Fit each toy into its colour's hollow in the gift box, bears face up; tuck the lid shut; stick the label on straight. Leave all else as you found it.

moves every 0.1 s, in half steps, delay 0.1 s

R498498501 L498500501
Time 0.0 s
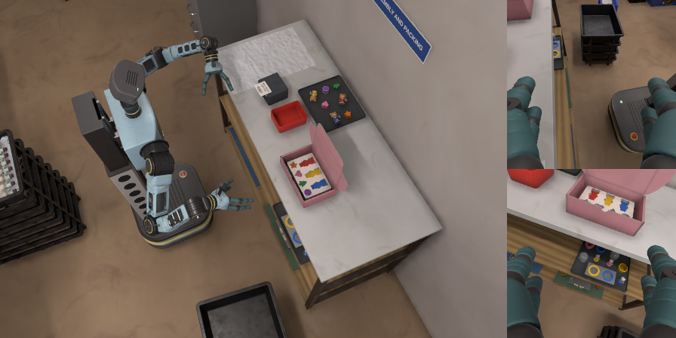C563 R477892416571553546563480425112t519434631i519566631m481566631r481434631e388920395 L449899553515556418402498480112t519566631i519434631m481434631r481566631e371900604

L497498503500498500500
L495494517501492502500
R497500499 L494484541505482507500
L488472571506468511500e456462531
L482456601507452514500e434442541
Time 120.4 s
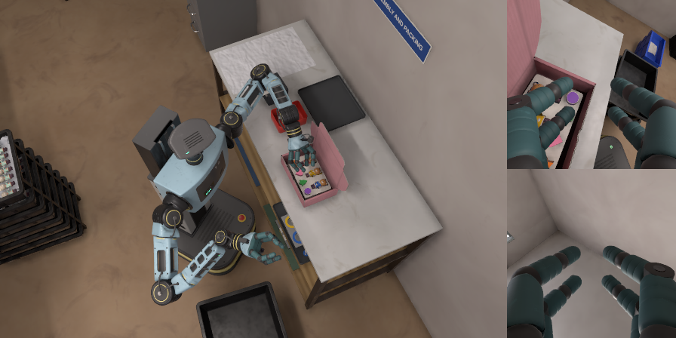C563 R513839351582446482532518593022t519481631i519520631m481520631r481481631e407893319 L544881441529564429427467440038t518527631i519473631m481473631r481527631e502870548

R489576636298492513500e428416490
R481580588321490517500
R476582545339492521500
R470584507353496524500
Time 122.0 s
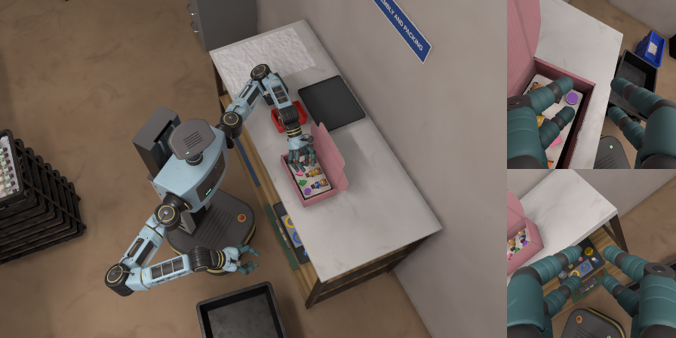C563 R490880344577562514488535407022t519481631i519520631m481519631r481481631e376870326 L544881441529564429427468440038t518527631i519473631m481473631r481527631e503871548

R493500494497502503500
hold
hold
hold
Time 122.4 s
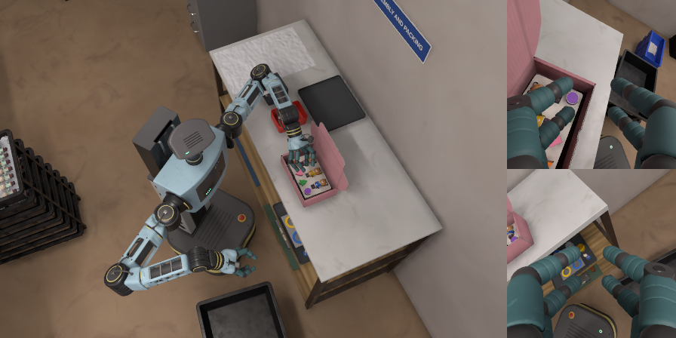C563 R488881343576564511486533407022t519481631i519520631m481519631r481481631e375870326 L544881441529564429427468440038t518527631i519473631m481473631r481527631e503871548

B500500501
B500498507
B501495518
R498500501 B502491530
B502487540
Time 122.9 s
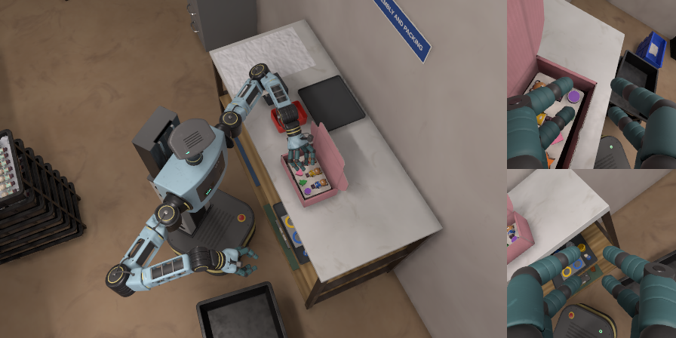C563 R491881344575564514489533406022t519481631i519520631m481519631r481481631e380870322 L544881444532564430429467438038t518527631i519473631m481473631r481527631e497871549

B502484550
B503482559
B504480567
B505478573
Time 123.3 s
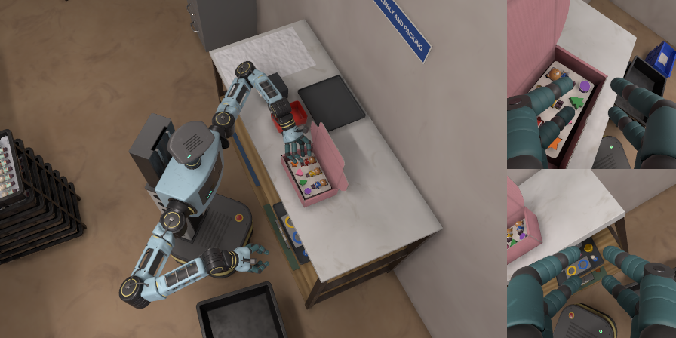C563 R504881349572564525504533406022t519481631i519520631m481519631r481481631e399870310 L540881455542564436439468428038t518527631i519473631m481473631r481527631e477871553

B505476578
B505475581
B505475583
B506475582
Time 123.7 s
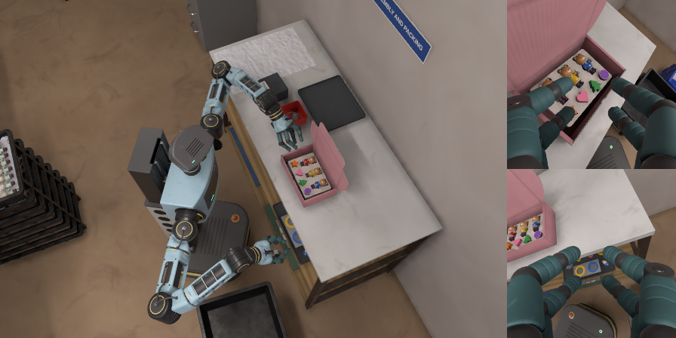C563 R521881359565564541525533409022t519481631i519520631m481519631r481481631e428870298 L533881472555564447457468416038t518527631i519473631m481473631r481527631e448871552

B505475580
B505476577
B505478572
B504480566
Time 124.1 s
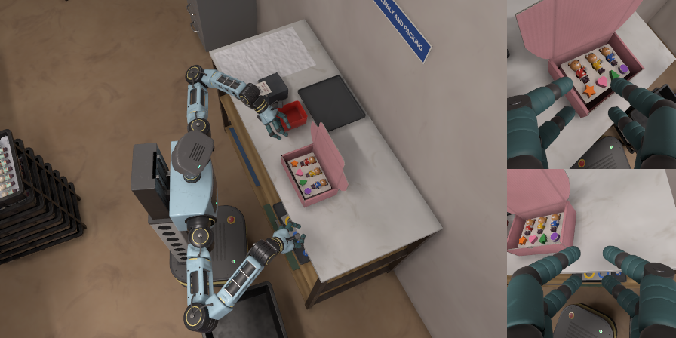C563 R535881374554564554545533417022t519481631i519520631m481519631r481481631e459870292 L521881486566564461477468408038t518527631i519473631m481473631r481527631e421871545

B503483558
B503486549
B502489538
B501491527
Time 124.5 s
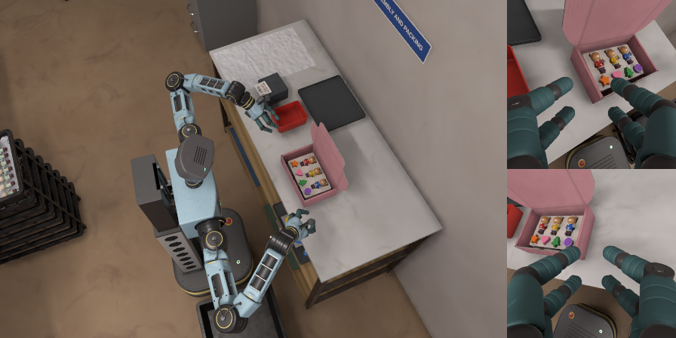C563 R543881386544564562558533425022t519481631i519520631m481519631r481481631e479870293 L511881494571564472492468406038t518527631i519473631m481473631r481527631e404871537

B501495516
hold
hold
hold
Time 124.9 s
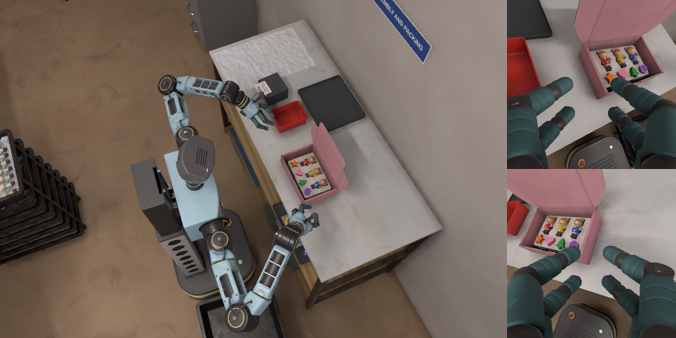C563 R545881389542564564561533428022t519481631i519520631m481519631r481481631e482870294 L509881496572564475496468405038t518527631i519473631m481473631r481527631e401871536

hold
hold
hold
hold
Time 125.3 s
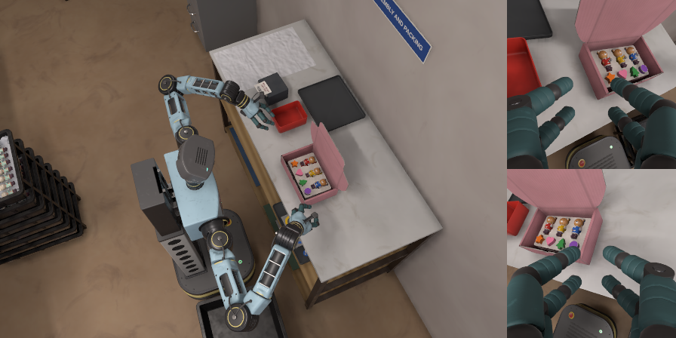C563 R545881389542564564561533427022t519481631i519520631m481519631r481481631e482870294 L509881496572564475496468405038t518527631i519473631m481473631r481527631e401871536

R509496507497490497500 L509496501504508500500t500497500i500503500m500503500r500497500
R521494516491478493500 L522494501511518500500t500495500i500504500m500505500r500495500
R542490532484460487500 L543490501520536501500i500504500
R558486542479444482500 L561486503526550501500t500495500i500504500m500505500r500495500
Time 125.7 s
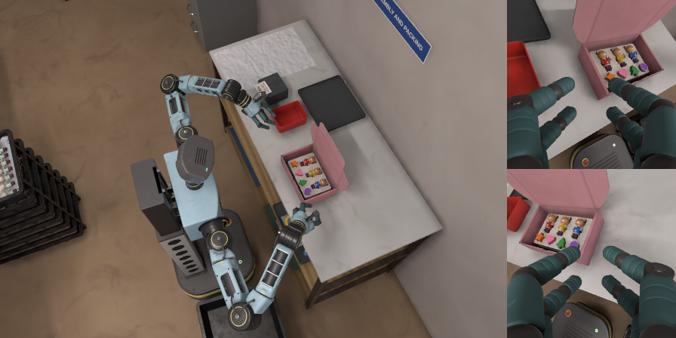C563 R548880391537566565569528433022t519481631i519520631m481519631r481481631e488871296 L512880496570566472488472405031t518523631i519476631m481477631r481524631e407871537

R571482555475432479500 L575482502532562501500t500496500i500504500m500504500r500496500
R579480558472426476500 L584480503537568501500t500497499i500505499m500505499r500495499
R580478562469424475500 L588478502539570501500t500490497i500515495m500515495r500485495
R580478562469422473500 L588476502540570500500t500497499i500504499m500504499r500496499
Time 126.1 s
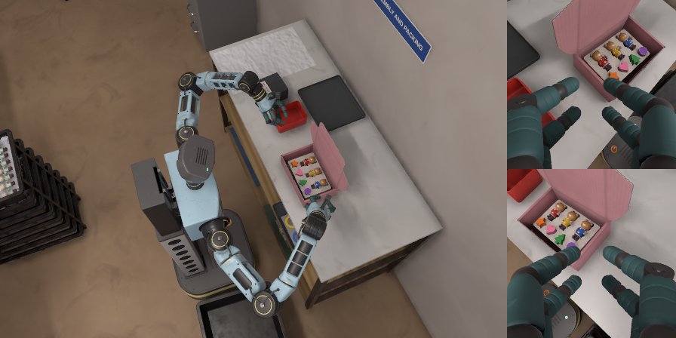C563 R561877400518573566593510464022t519481631i519520631m481519631r481481631e509872310 L525877496556573462453490412019t518518630i519483630m481483630r481517630e429872539

R579478564469422473500 L589478499540572500500t500493498i500510497m500510497r500489497
R580480566471422472500 L592480500540570500500t500505502i500494503m500493503r500507503
R582490572474430476500 L597490498536562499500
R583502574478442480500 L600502499530550500500
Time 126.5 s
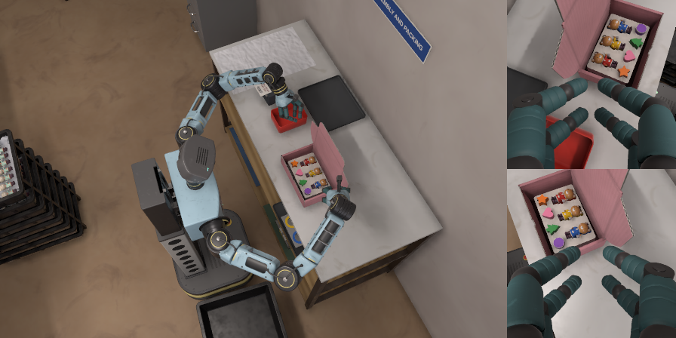C563 R574874411501582557600494508022t519481631i519520631m481519631r481481631e525867335 L540874496539582459422506438016t518517630i519485630m481485630r481515630e454868532

R569512564484464487500 L585512498519532499500m500496501r500504501
R548516548492482490500 L562516500
R527512526 L534512500506504498500
hold
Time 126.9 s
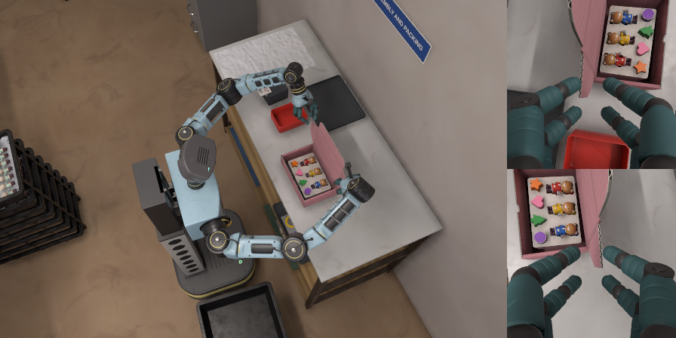C563 R584877420496586551596490525022t519481631i519520631m481519631r481481631e528862353 L553877496533586461414510451022t518519631i519482631m481481631r481519631e466865523

R503500501
hold
hold
R498518511t500505500i500494500m500494500r500506500 L511518494500504500500t500495500i500505500m500505500r500495500
R498536524 L519536487500508500500
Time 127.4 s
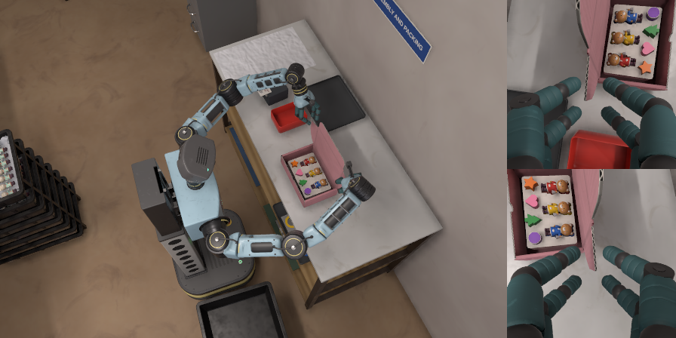C563 R585877421497586551596489524022t519481631i519519631m481519631r481481631e529863353 L553877496534586461414511450022t518519631i519482631m481481631r481519631e467865523

R498546529t500506500i500494500m500494500r500506500 L523546483500510500500t500495500i500505500m500505500r500494500
R497542527t500506500i500494500m500494500r500506500 L520542484500508500500t500495500i500505500m500505500r500494500
R495530517t500505500i500494500m500494500r500506500 L512530487t500495500i500505500m500505500r500494500
R495520510500502500500t500506500i500494500m500494500r500506500 L505518490t500495500i500505500m500505500r500494500
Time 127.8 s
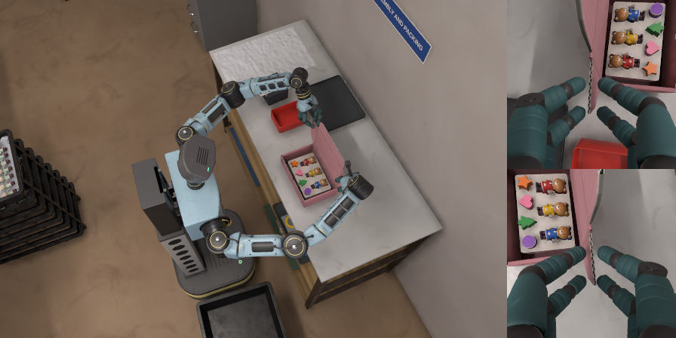C563 R585884425497586551596489524007t519489631i519512631m481512631r481488631e529866354 L557884494531586460412511455009t518512631i519488631m481487631r481512631e470868521

Rt500506500i500494500m500494500r500506500 L500508494500498500500t500495500i500505500m500505500r500494500
R496504501500504500500t500501499i500498499m500497499r500502499 L497504497499496498500t500495500i500505500m500505500r500494500
R493502498501508497500t500504498i500493497m500492496r500506497 L492502496500488496500t500497500i500501500m500501500r500499500e484500514
R489502498502514495500t500507496i500488494m500486493r500511494e499504468 L486502492502476493500t500497498i500507497m500507497r500494497
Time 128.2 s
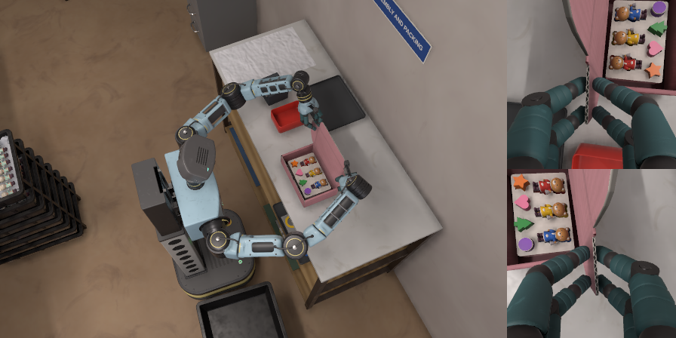C563 R585886426498586551597488523001t519492631i519508632m481509632r481492631e529867354 L557886493532586460412511454000t518507632i519491632m481491632r481507632e469869522

R481502494504528492500t500509495i500486492m500485492r500514493 L479502489503460490500t500494496i500513494m500513494r500489494
R471502491507542489500r500513494 L472502483504446488500t500492495i500516491m500516491r500486492
R460504489510562488500i500487494r500512494 L464504477503432484500i500515492m500516492r500487493
R450506491513576484500t500508497i500488494 L459506470501422480500i500514493r500488494
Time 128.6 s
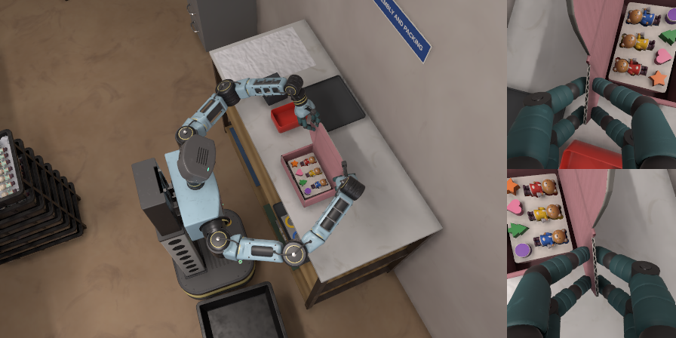C563 R582886425511585552598483506000t519492630i519507630m481508631r481494630e527869342 L555886492545584471426517435000t518507630i519493631m481491631r481505630e460869528

R444510493520586484500 L456510463497414475500i500513494m500515493
R441514496523592483500 L458514460495408470500
R441518503530594483500 L461516457492406467500
R443520506532594484500 L467518457489406464500
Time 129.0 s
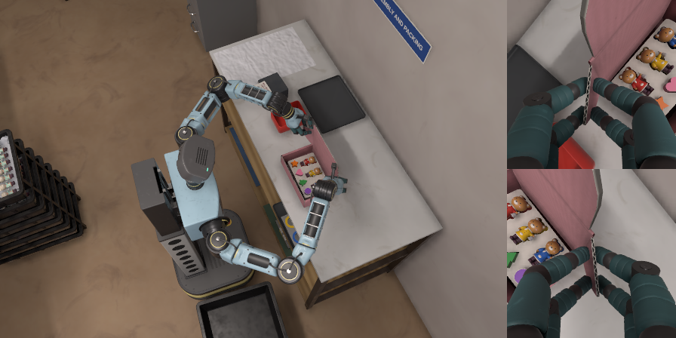C563 R574887424545577546587475457000t519492630i519507630m481508631r481494630e523870330 L548888487565576499469525408000t518507630i519493631m481491631r481505630e455869531

R448524511537590484500 L473520457486410462500
R454524513539586485500 L478522457484412461500
R459524515539580485500 L481522460484420461500
R464524513539572485500 L484522463484428461500e569496449
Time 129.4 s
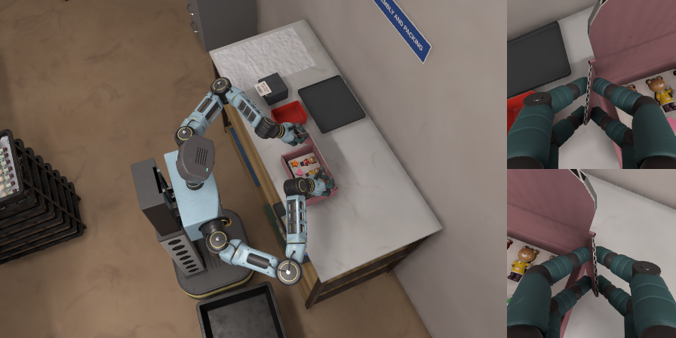C563 R566890425572563530551482416000t519493630i519507630m481508631r481494630e525872335 L543891481572563529523518404000t518507630i519493631m481491631r481505630e464871526

R468526512538558482500 L484524470487440460500e558482451
R469530507536546476500 L483526472491452459500e547468455
R466540500532532467500e507510531 L476536477502468452500e537468461
R462550495529518457500e504480522 L469548480511482449500e532472465
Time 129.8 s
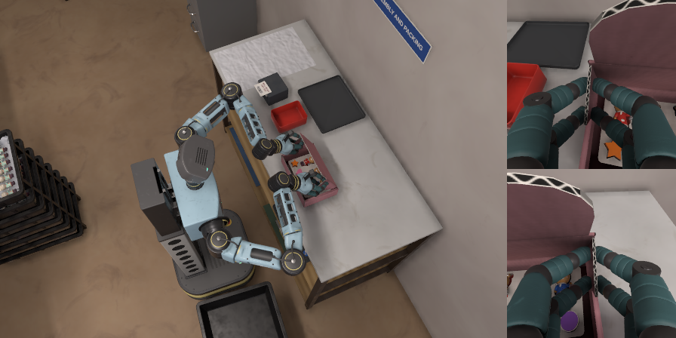C563 R561894426586549517520498402000t519493630i519508631m481508631r481494630e528876343 L540894476572549549555502417000t518507630i519493631m481491631r481505630e472867519

R462556495523504453500e501406536 L466552483520496450500t500493497i500514493m500516492r500489495e531474463
R467556491517496453500e490344576 L470552488524502455500e533474456
R478550487510494458500i500486493m500484492r500511495e477328611 L476544492525508463500e533472451
R489540483503494463500e466358626 L482536496523508470500r500488494e533464445
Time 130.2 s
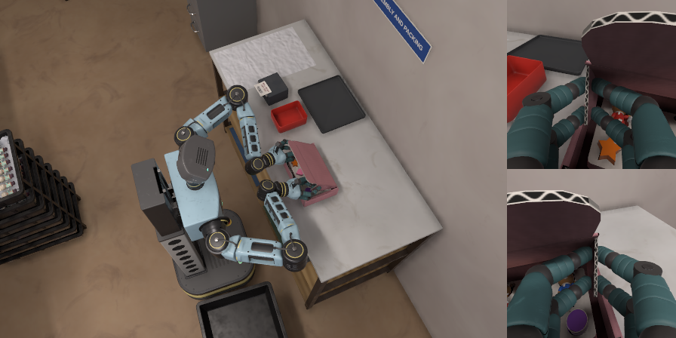C563 R555902425596522519518508402000t519495630i519509631m481508631r481494630e527857352 L535903474580522555558494418000t518505629i519491631m481492631r481506631e477863512

R499524485499496475500t500505498e468412599 L487522499516506481500t500495498e526466454
R503510490497498486500i500485493r500512494
Rt500506497i500485493
Rm500485493 Lt500493497
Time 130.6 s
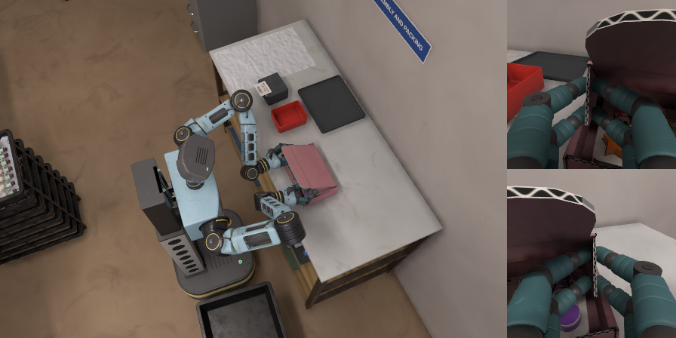C563 R554906423597508523522506403000t519493630i519508630m481508631r481494630e523846364 L533906474584508553554494416000t518507630i519492631m481492631r481506631e480859507

R502500499
Ri500487495
hold
Rt500506497i500489495m500487494r500510495
R502500499497500499500t500503499i500495498m500495498r500504498
R501500497495498498500t500499500i500501499m500501500r500499500
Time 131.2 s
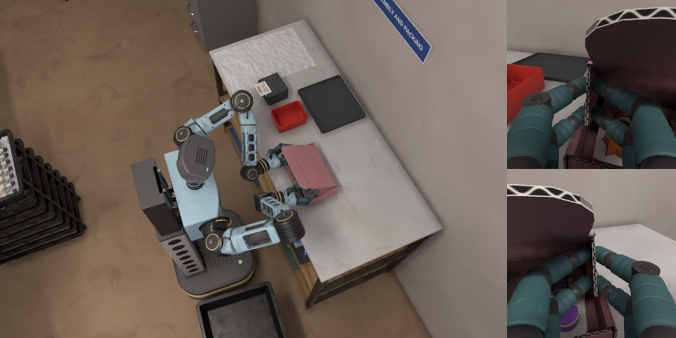C563 R554906423597508522522505403000t519493630i519507631m481508631r481493630e523846364 L533906474584508554554495416000t518506630i519492631m481492631r481506631e480859506

R501500497492498496500t500497500i500503500m500503500r500497500e493488509
R500498496491496499500t500495500i500505500m500504500r500495500
R492494490482500515500t500485500i500515500m500514499r500485500e482464485
R482492481472506538500t500476501i500526500m500528499r500474501e476448451
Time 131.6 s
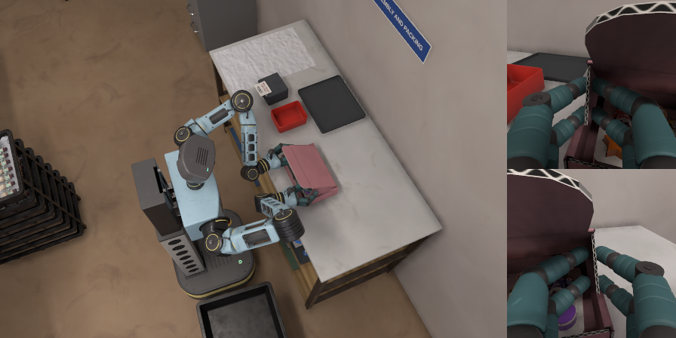C563 R554906422597510524524500403011t519486630i519513631m481514631r481488631e522843364 L534906474584508554554495416000t518506630i519492631m481492631r481506631e480859507

R469490467463510556500t500468501i500534500m500534499r500465500e466438425
R458490456459510568500t500467500i500537500m500536500r500462500
R461488442460504570500t500474500
R471484434462496571500t500485499
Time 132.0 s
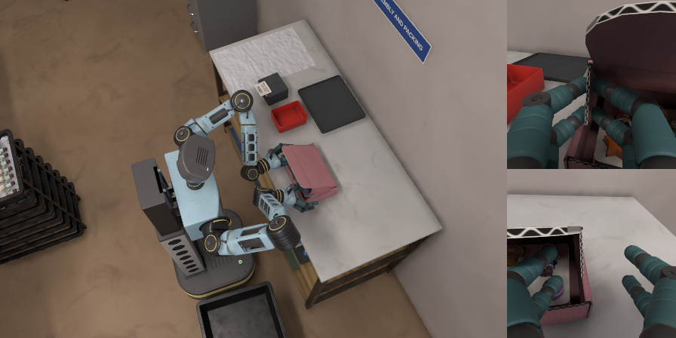C563 R548906416588546512521486403087t519448632i519551632m481552632r481449632e516833351 L534906474584508554554495416000t518506630i519492631m481492631r481506631e480859507

R492476426470488569500r500493499e459514343
R508468424480480567500e463554337
R543460437493472556500e473586348
R576452457508464544500
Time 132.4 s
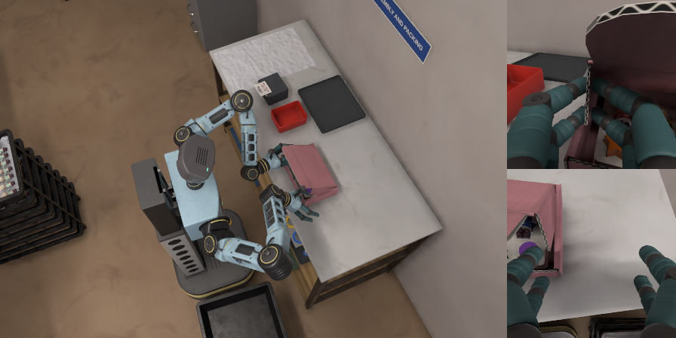C563 R548902404563577511536484408099t519442631i519557631m481558631r481443631e509839324 L533906474584508554554495416000t518506630i519492631m481492631r481506631e480859507

R603450485519462534500
R614450513525460527500
R605458548528460524500
R593464579529460521500
